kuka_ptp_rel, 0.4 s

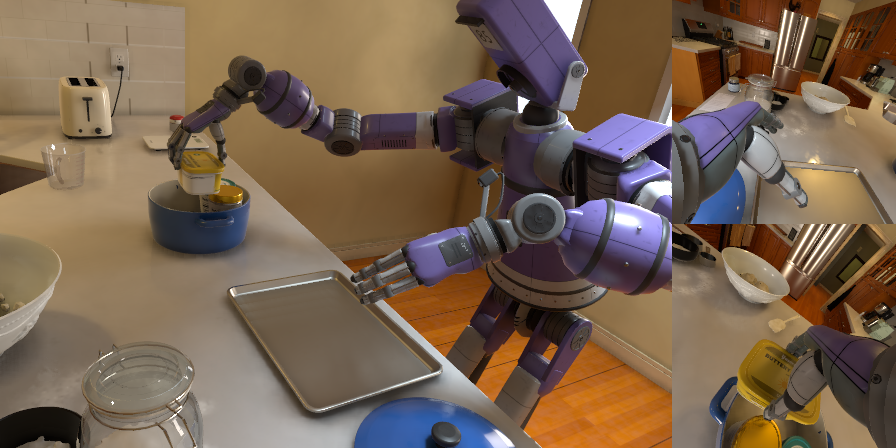R joints 88 41 -28 64 49 -84 1, 642 -385 220, 0 -1 -100, 100 2 0, 83, tips 15 -2 125, 20 98 125, 4 95 126, -13 97 122. L joints 83 73 -62 122 62 -43 87, 515 179 221, 22 -70 -68, -96 -27 -3, 96, tips 15 12 123, 21 -106 124, 4 -106 125, -13 -107 122. Torso joints 488. Camera 954 746 588, -48 -79 -39, -87 47 11

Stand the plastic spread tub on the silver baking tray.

R: PTP_REL {A1 -5.69, A2 -2.46, A3 -1.17, A4 17.40, A5 -3.39, A6 -5.88, A7 14.88}
R: GRIP(68.5)
L: PTP_REL {A1 -8.92, A2 6.99, A3 -1.79, A4 -5.93, A5 6.22, A6 21.53, A7 -2.86}
